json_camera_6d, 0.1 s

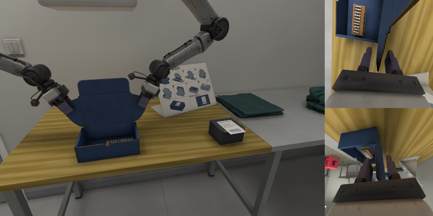R -401 3 777, 50 76 41, -21 -35 91, 36. L -95 -24 839, -47 85 22, -22 -35 91, 36. Base. Camera 480, -1 -92 -40
{"right": {"position": [-0.401, 0.003, 0.777], "rotation": [-0.839, 0.545, 0.014, -0.214, -0.354, 0.910], "gripper": 0.036}, "left": {"position": [-0.095, -0.024, 0.839], "rotation": [-0.854, -0.384, -0.352, -0.218, -0.352, 0.910], "gripper": 0.036}, "base": [0.000, 0.000, 0.000]}

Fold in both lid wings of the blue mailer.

{"right": {"position": [-0.401, 0.003, 0.777], "rotation": [-0.838, 0.545, 0.012, -0.217, -0.354, 0.910], "gripper": 0.000}, "left": {"position": [-0.095, -0.024, 0.838], "rotation": [-0.854, -0.383, -0.353, -0.218, -0.352, 0.910], "gripper": 0.000}, "base": [0.000, 0.000, 0.000]}
